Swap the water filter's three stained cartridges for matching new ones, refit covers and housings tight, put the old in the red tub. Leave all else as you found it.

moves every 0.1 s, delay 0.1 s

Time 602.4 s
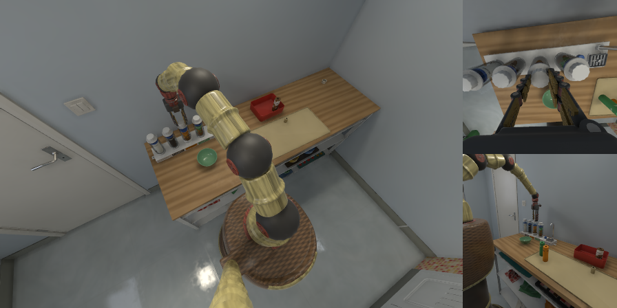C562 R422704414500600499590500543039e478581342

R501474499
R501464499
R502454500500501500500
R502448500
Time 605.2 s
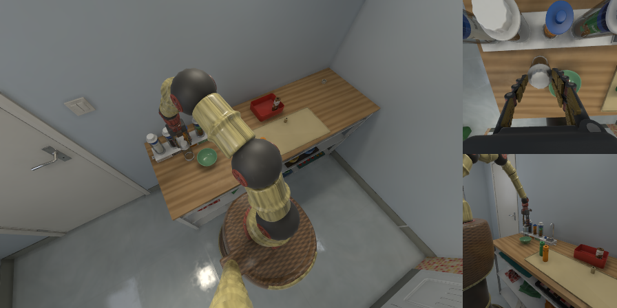C562 R427718385501600500587500549059e477573331

hold
hold
hold
R501494499500500500506
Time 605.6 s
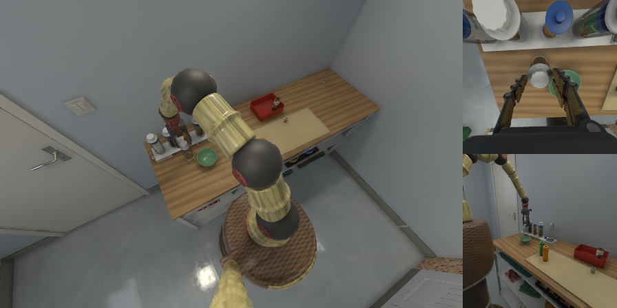C562 R427717385501600500587500549059e477573331

R501488499
R501480500
R502474502
R502472511500501500500
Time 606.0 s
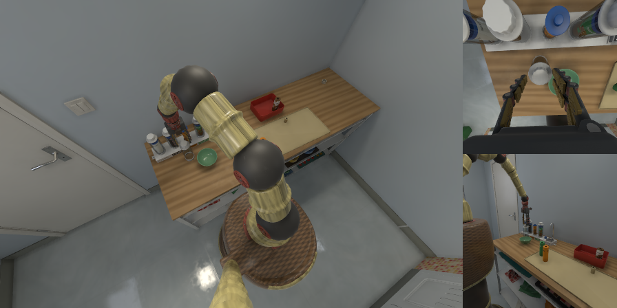C562 R427710385501600500587500549066e479569329

R501474522500503500500
R499481536500504500500
R496487547500504500500
R494498548500504500500
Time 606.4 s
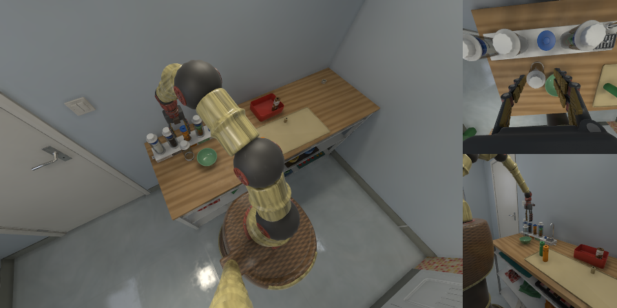C562 R425702400501600500590499544065e480571335

R492507543500503500500
R493515530
R496520517501501501500
R499525506
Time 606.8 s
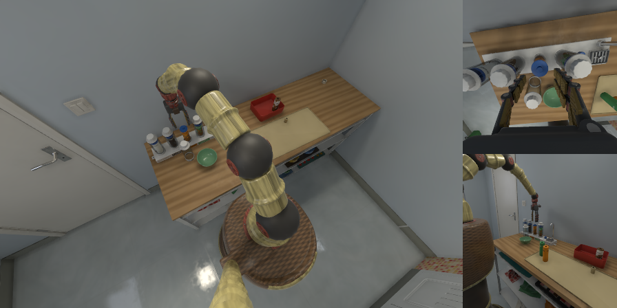C562 R422708413501600499591500541065e477583342

R501525500
R502520498
R501513499
R501505500
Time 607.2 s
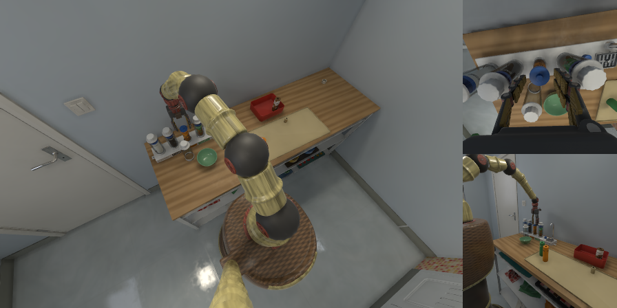C562 R422718414500600500591500541066e475589345

hold
hold
R502498499500500500460
R501498499500500500460
R501498499500500500460
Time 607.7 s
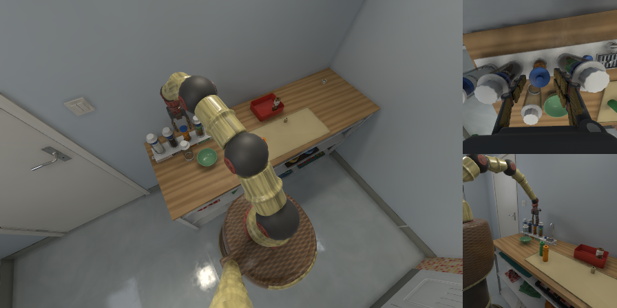C562 R422718414500600500591500541065e475589345

hold
hold
R502498499500500500460
R502498499500500500460
